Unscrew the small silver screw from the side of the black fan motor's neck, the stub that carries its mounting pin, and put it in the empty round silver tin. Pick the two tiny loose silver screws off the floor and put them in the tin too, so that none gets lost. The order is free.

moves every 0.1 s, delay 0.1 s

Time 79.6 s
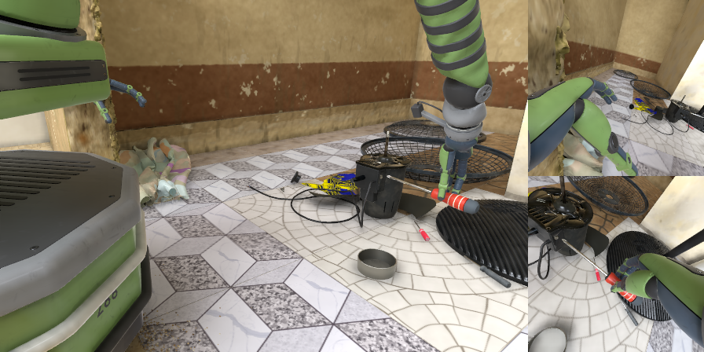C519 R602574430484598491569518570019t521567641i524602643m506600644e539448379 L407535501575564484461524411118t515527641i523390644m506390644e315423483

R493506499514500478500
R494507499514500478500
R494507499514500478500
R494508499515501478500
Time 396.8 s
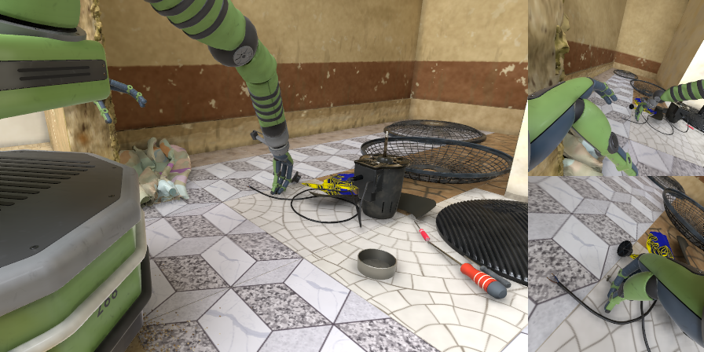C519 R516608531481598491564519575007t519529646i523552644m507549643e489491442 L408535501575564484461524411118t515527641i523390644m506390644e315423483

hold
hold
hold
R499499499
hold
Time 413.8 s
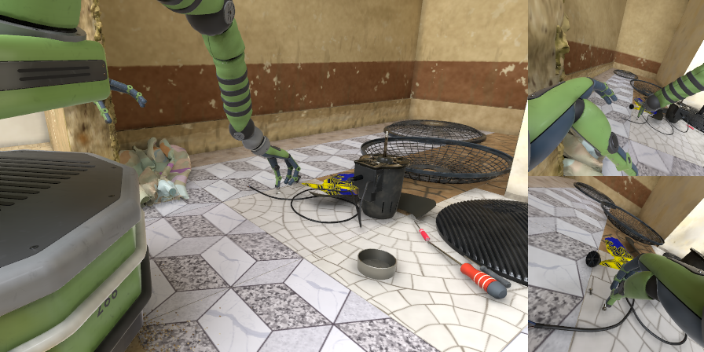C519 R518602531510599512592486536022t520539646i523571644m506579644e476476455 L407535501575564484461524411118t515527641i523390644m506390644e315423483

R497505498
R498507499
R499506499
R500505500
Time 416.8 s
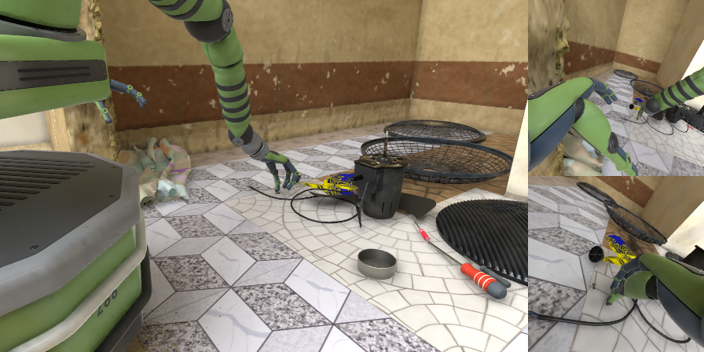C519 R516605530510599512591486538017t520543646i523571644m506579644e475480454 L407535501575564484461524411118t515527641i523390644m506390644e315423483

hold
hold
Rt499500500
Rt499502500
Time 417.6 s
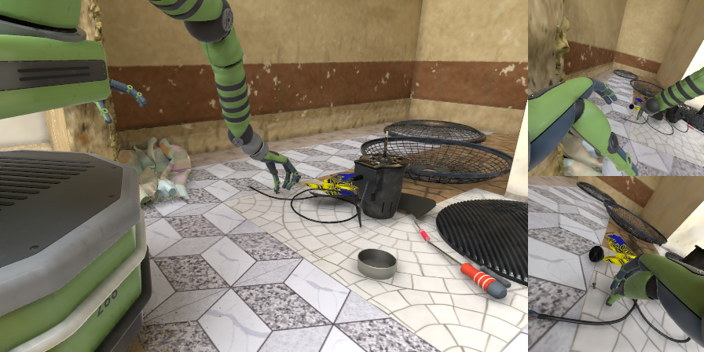C519 R516606530510599512591486538019t519542646i523571644m506579644e475479454 L407535501575564484461524411118t515527641i523390644m506390644e315423483

R498499499t500496500
R498499499
R498500499
R498500499t499500500
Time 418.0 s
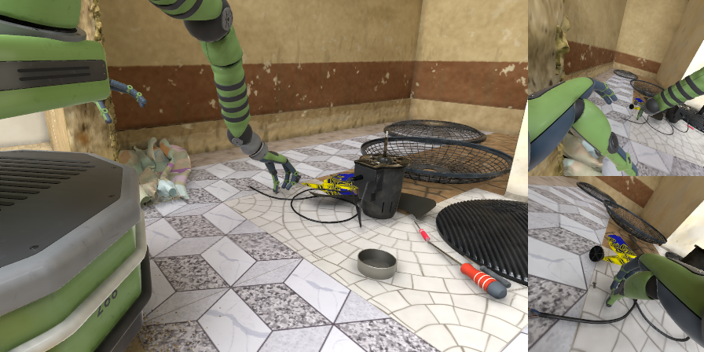C519 R516606530510599512591486538021t520539646i523571644m506579644e475479454 L407535501575564484461524411118t515527641i523390644m506390644e315423483

R498500499t500502500
Rt500503500
Rt501504500
Rt501504500
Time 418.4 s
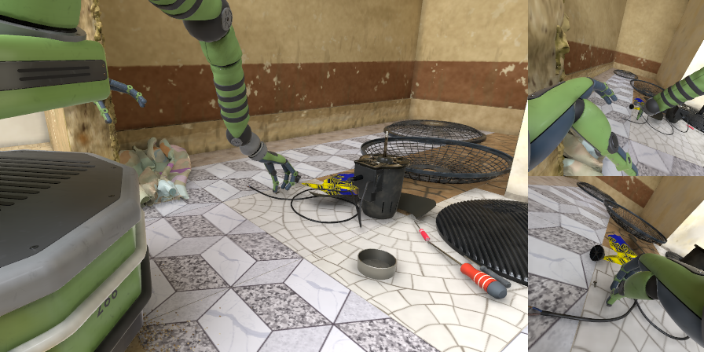C519 R515606530510599512591486538019t520541646i523571644m506579644e475479454 L407535501575564484461524411118t515527641i523390644m506390644e315423483

Rt501503500
Rt501502500
Rt501501500
Rt501500500
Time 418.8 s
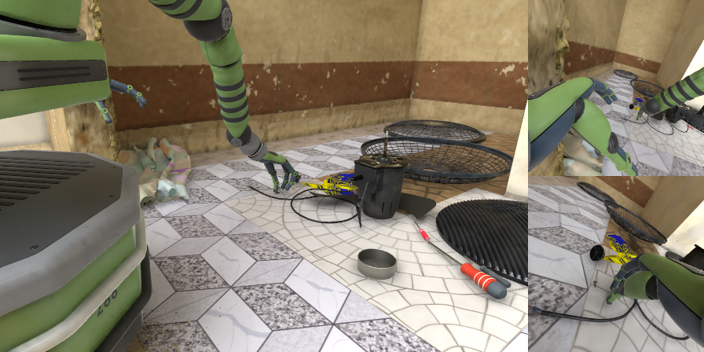C519 R515606530510599512591486538016t521544646i523571644m506579644e475479454 L407535501575564484461524411118t515527641i523390644m506390644e315423483

Rt500499500
Rt499498500
Rt498498499
Rt498498499
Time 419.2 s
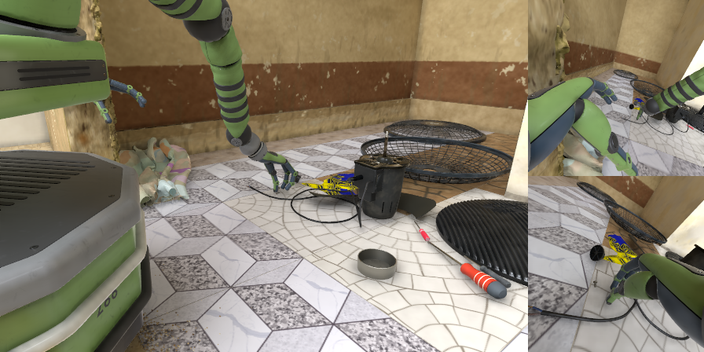C519 R515606530510599512591486538017t520543646i523571644m506579644e475479454 L407535501575564484461524411118t515527641i523390644m506390644e315423483

Rt498498499
Rt499497500
Rt500495501
Rt501492502
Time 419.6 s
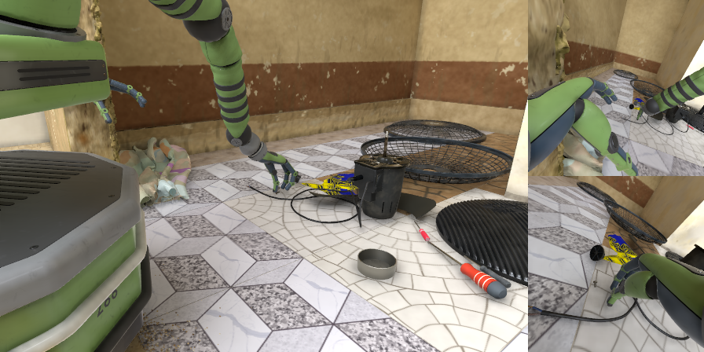C519 R515606530510599512591486538020t519541645i523571644m506579644e475479454 L407535501575564484461524411118t515527641i523390644m506390644e315423483

Rt502490502
Rt502493502
Rt502500501
Rt500504499
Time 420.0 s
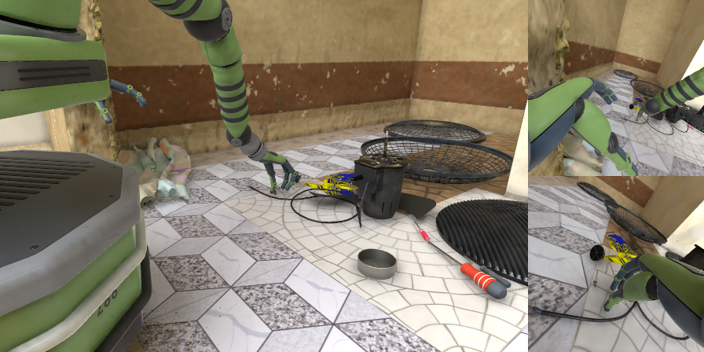C519 R515606529510599512591486538030t521531648i523571644m506579644e475479454 L407535501575564484461524411118t515527641i523390644m506390644e315423483

Rt499505499
Rt498505499
hold
hold
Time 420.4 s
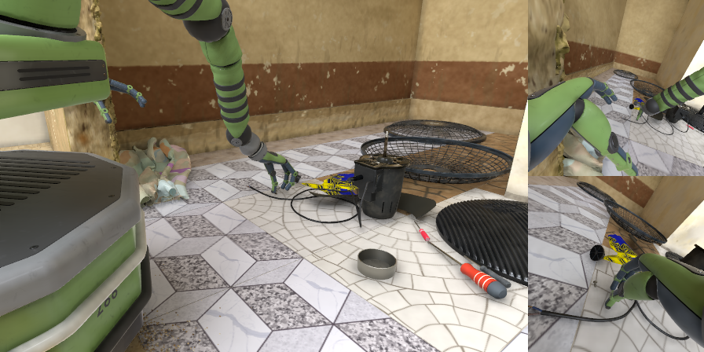C519 R515606529510599512591486538024t520536647i523571644m506579644e475479454 L407535501575564484461524411118t515527641i523390644m506390644e315423483

hold
hold
hold
hold
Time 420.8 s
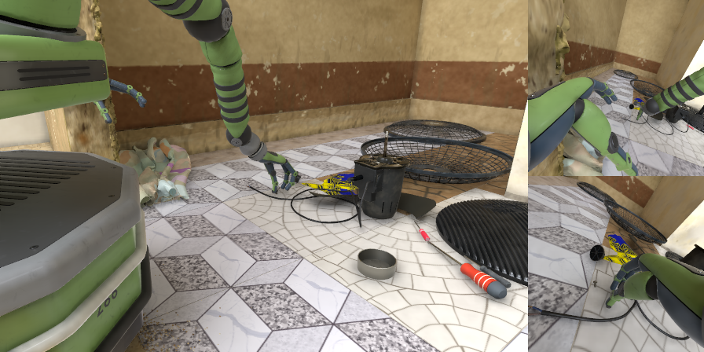C519 R515606530510599512591486538023t519537647i523571644m506579644e475479454 L407535501575564484461524411118t515527641i523390644m506390644e315423483

R499499499
hold
R498500499
hold
R498500499
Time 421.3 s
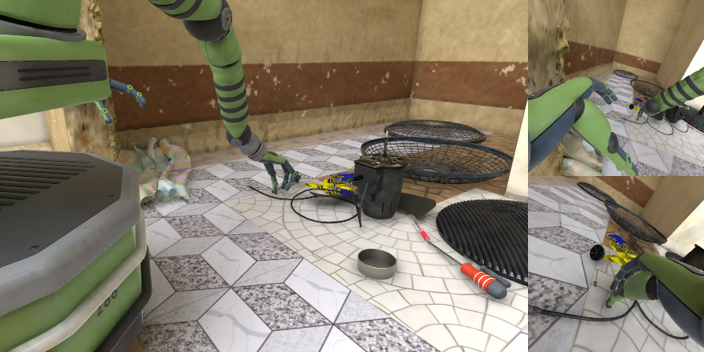C519 R515606529510599512591486538023t519538647i523571644m506579644e475479454 L407535501575564484461524411118t515527641i523390644m506390644e315423483

R498500499
R498500498
R498500498
R498499498
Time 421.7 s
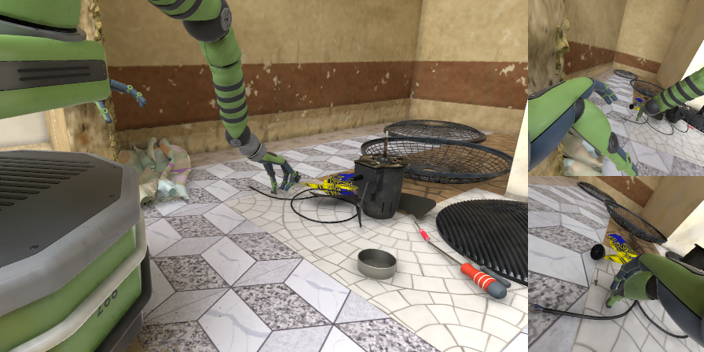C519 R514606529510599512591486538023t519538647i523571644m506579644e474479454 L407535501575564484461524411118t515527641i523390644m506390644e315423483

R498499499
hold
hold
hold
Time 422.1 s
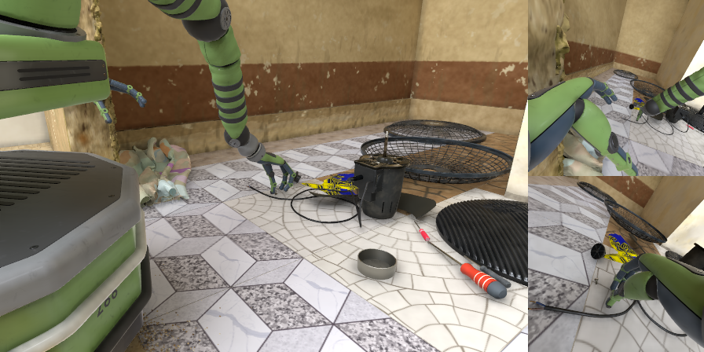C519 R514607529510599512591486538023t519538647i523571644m506579644e474479454 L407535501575564484461524411118t515527641i523390644m506390644e315423483

hold
R499497500
R499494499
R498490499500499500500
R497488497499498501500
R495489495497497504500
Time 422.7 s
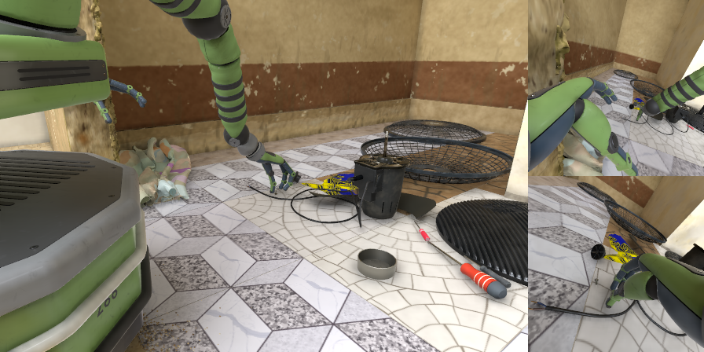C519 R513605529510599512591486538023t519538647i523571644m506579644e474477455 L407535501575564484461524411118t515527641i523390644m506390644e315423483

R494491494496495506500
R494494494496494507500
R495497495496495506500
R496498496497496504500
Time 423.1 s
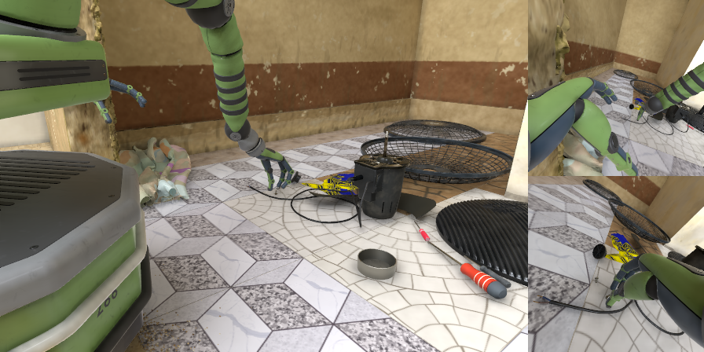C519 R512603527506599509590491542023t519538647i523571644m506579644e476472456 L407535501575564484461524411118t515527641i523390644m506390644e315423483

hold
hold
hold
hold
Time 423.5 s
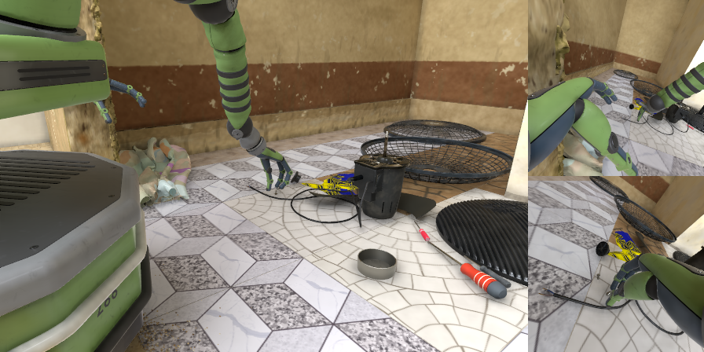C519 R510603526501600506589496546023t519538647i523571644m506579644e478470455 L407535501575564484461524411118t515527641i523390644m506390644e315423483

Rt504518497i500513500m500503500
hold
hold
hold
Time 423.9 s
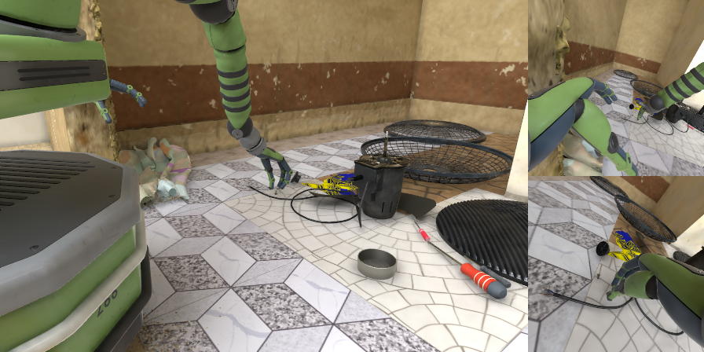C519 R510603526501600506589496546016t522550645i523581644m506582644e478470455 L407535501575564484461524411118t515527641i523390644m506390644e315423483

Rt500502500
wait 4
R500501500
R499504499
R499507499
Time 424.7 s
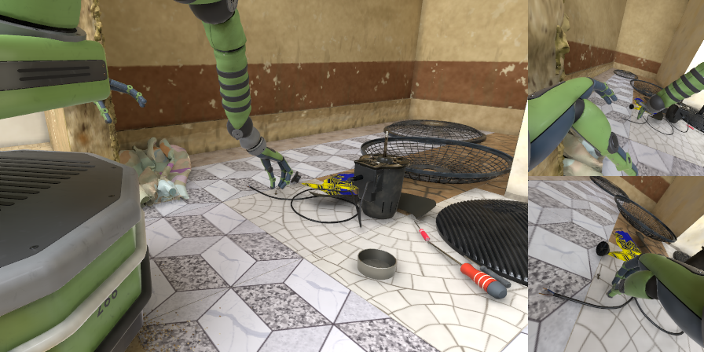C519 R510603526501600506589496546012t523556644i523584644m506582644e478470455 L407535501575564484461524411118t515527641i523390644m506390644e315423483

R499509499
R500510500
R500509500
R501507500
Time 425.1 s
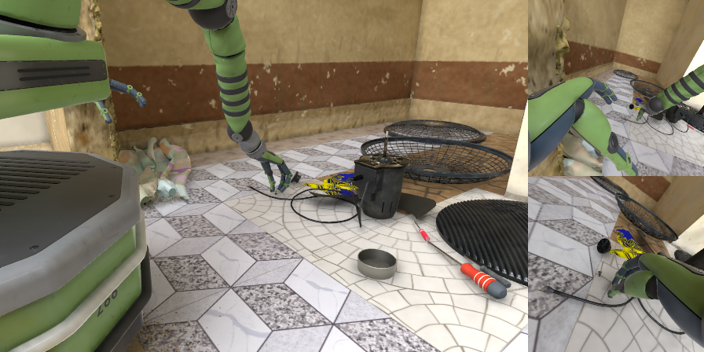C519 R510605526501600506589496546012t523556644i523584644m506582644e477473455 L407535501575564484461524411118t515527641i523390644m506390644e315423483

R501504500
R501502500
hold
R501500500
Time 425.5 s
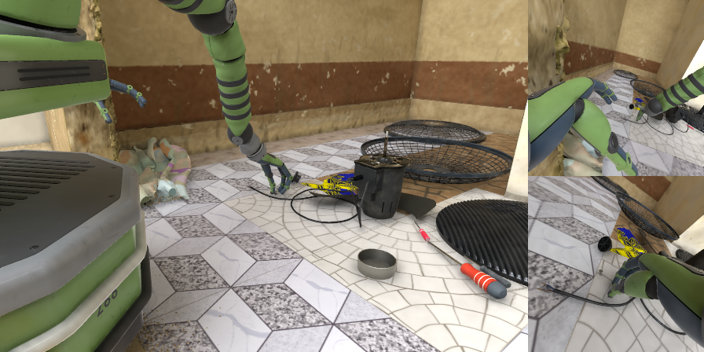C519 R510607526501600506589496546012t523556644i523584644m506582644e477476454 L407535501575564484461524411118t515527641i523390644m506390644e315423483

hold
hold
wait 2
Ri501496500
hold
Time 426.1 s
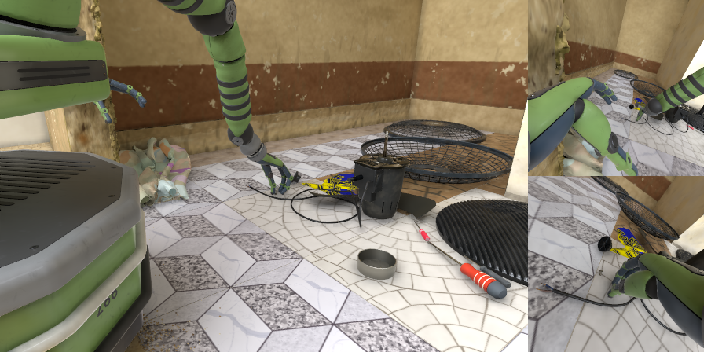C519 R511608526501600506589496546012t523556644i523584644m506582644e477476454 L407535501575564484461524411118t515527641i523390644m506390644e315423483

hold
Ri500497500
Ri500497500
hold
Ri499497500
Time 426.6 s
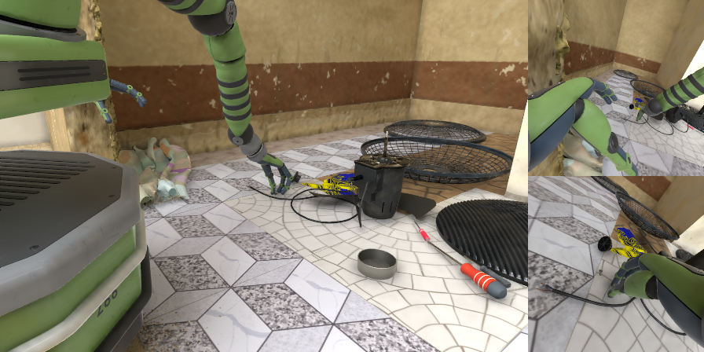C519 R511608526501600506589496546009t523556644i524578644m506582644e477476454 L407535501575564484461524411118t515527641i523390644m506390644e315423483

Ri499497500
hold
Ri500497500
Ri500497500
Ri500497500
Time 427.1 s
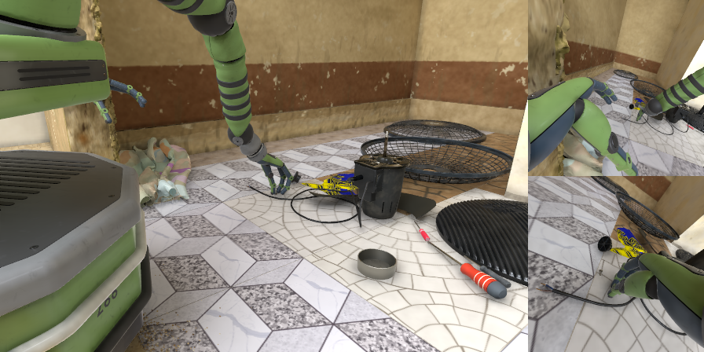C519 R511608526501600506589496546008t523556644i523575644m506582644e477476454 L407535501575564484461524411118t515527641i523390644m506390644e315423483

hold
Rt501502499i500497499
Ri500497499
hold
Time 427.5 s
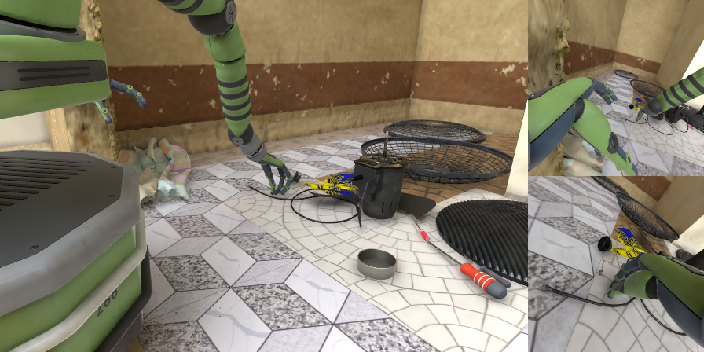C519 R511608526501600506589496546007t523556644i523573644m506582644e477476454 L407535501575564484461524411118t515527641i523390644m506390644e315423483

Rt500501500i500498500
Rt499500500
hold
Rt498500500
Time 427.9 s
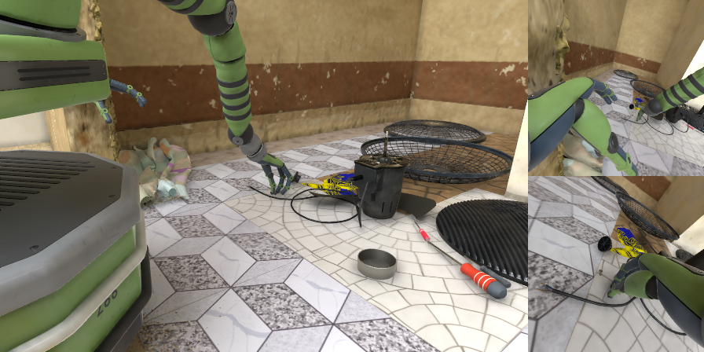C519 R511608526501600506589496546007t523555644i524572644m506582644e477476454 L407535501575564484461524411118t515527641i523390644m506390644e315423483

hold
hold
hold
hold
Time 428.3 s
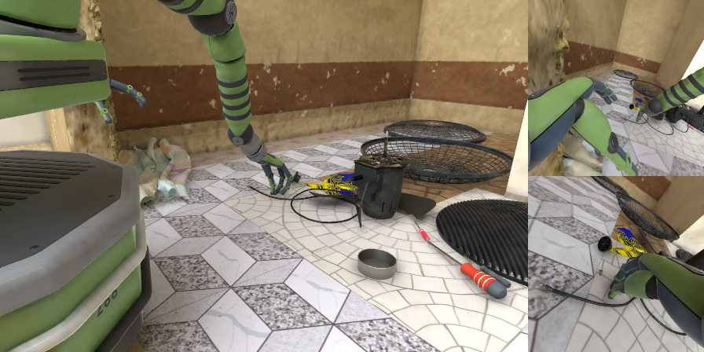C519 R511608526501600506589496546008t521554644i523571644m506582644e477476454 L407535501575564484461524411118t515527641i523390644m506390644e315423483

R500497500
R500495500
R500492500
R500490500
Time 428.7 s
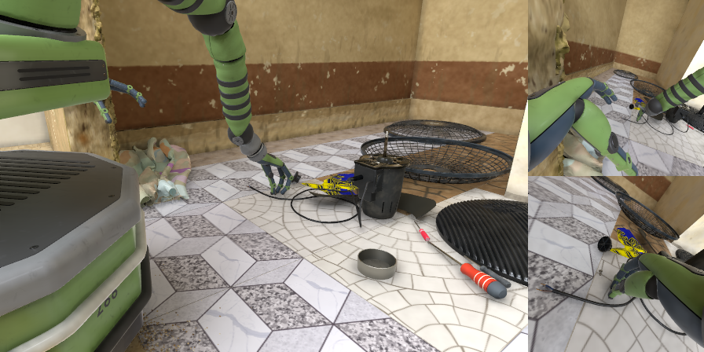C519 R511608526501600506589496546008t521554644i523571644m506582644e477476454 L407535501575564484461524411118t515527641i523390644m506390644e315423483

R500487500
R500485500
hold
R499492500
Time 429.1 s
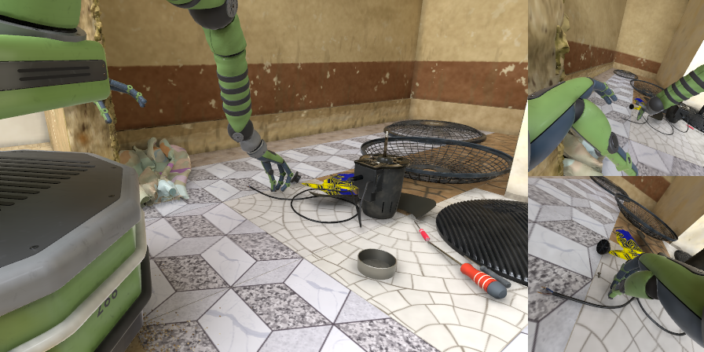C519 R511604526501600506589496546008t521554644i523571644m506582644e478472455 L407535501575564484461524411118t515527641i523390644m506390644e315423483

hold
R500497500
hold
hold
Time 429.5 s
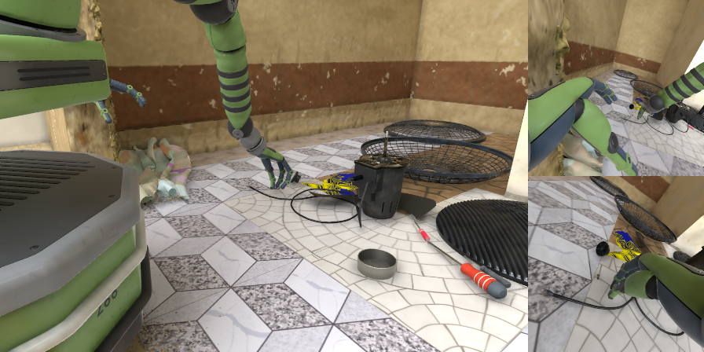C519 R510603526501600506589496546008t521554644i523571644m506582644e478470455 L407535501575564484461524411118t515527641i523390644m506390644e315423483

R499498494
R498497486500500499500
R496495472500500498500
R495493459501500496500
